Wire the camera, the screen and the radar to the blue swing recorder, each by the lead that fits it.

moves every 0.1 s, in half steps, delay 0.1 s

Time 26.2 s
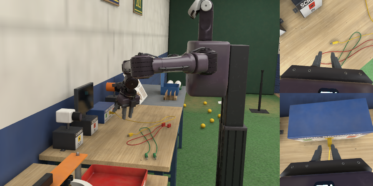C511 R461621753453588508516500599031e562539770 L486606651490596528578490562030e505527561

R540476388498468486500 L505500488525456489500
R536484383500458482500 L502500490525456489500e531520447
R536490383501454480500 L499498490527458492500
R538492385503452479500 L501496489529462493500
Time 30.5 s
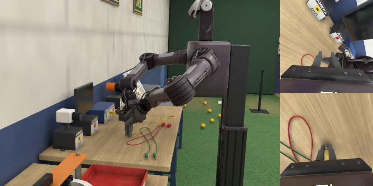C511 R488635666501600499418501558013e516534727 L485605638440562551485429569030e539545526

R492458488478532474500 L507500526
R490466485472538471500 L501502528500502500500
R488472484469538471500 L498506528
R486476481468538475500 L495510525
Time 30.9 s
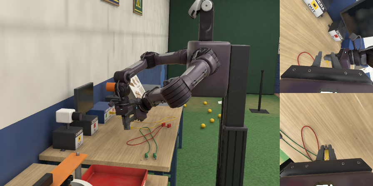C511 R486625663515597482435523572013e517534731 L486605643441562551486429569030e535548529

R483476478466538479500 L494512524
R479476476463538482500 L491512521e479510524
R472476477463538482500 L489514518498498501500e477508523
R466478476467534486500 L489512515
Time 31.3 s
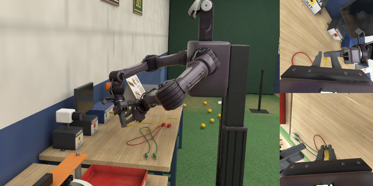C511 R481620658522585452463552577013e522540737 L484608648441562551486429569030e531551534

R465482475472528492500 L491512511500498500500
R469484477483518496500 L494508508
R477488483490508498500 L497504503
R486494491 L500500500
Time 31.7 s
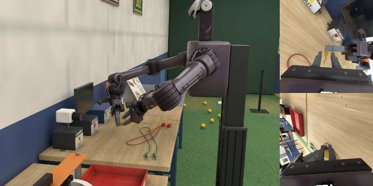C511 R474616653516572432484569570013e524545739 L481610651440562550485429569030e529553537

R497498497500502500500
hold
hold
hold
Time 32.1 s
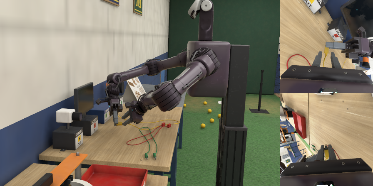C511 R472616652515571431485571569013e524546738 L481610651440562550485429569030e529553537

hold
L502500499
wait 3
L489512509
L476524521
